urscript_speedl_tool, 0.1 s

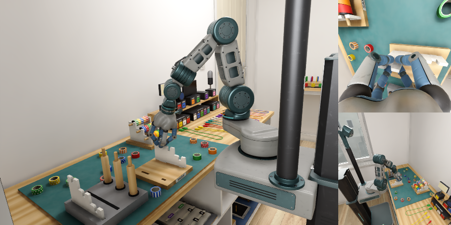R -65 397 975, -26 94 21, 9 23 -97, 12, tips 0 -15 156, 15 0 156, 0 16 156, -16 0 156. Base. Camera 1294, -2 26 97, 100 7 0

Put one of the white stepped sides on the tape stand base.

speedl(in_tool([-0.003, 0.002, 0.004, 0.00, 0.00, 0.00]), a=5)
rq_move(246)
set_thumb([0.000, -0.153, 0.080])
set_index([0.200, 0.020, 0.110])
set_middle([0.000, 0.219, 0.120])
set_ring([-0.199, 0.010, 0.128])
set_base([0.000, 0.000, 0.00])
